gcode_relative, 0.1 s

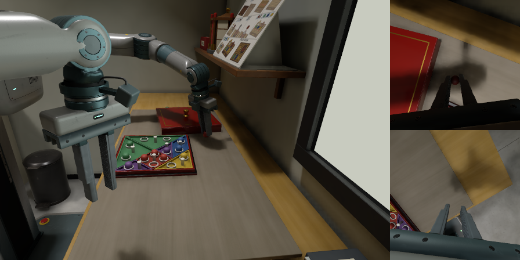R 470 -440 969, 0 0 -100, -64 -76 0, 31. L 766 66 856, 21 13 -97, 52 -86 0, 24. Base. Camera 598 -800 1247, 12 91 -40, 99 -12 4

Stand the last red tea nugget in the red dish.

T2 G91 G1 X-17.6 Y-17.5 Z7.2 A0.0 B0.0 C1.9 S21.7
